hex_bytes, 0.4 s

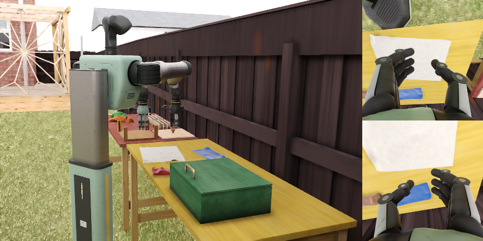R -34 447 2281, 0 100 1, -16 -1 99, 36, tips 0 -28 145, 23 26 147, 0 26 146, -23 26 147. L -253 452 2247, -1 100 -1, -17 1 99, 36, tips 0 28 145, 23 -26 147, 0 -26 147, -23 -26 147. Base. Camera 634, 0 18 98, 100 -1 0

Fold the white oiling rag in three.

8077F69F9800800800B738008008008008008008008008008008008008047FC9ED800800800B6D800800800800800800800800800800800800800800800
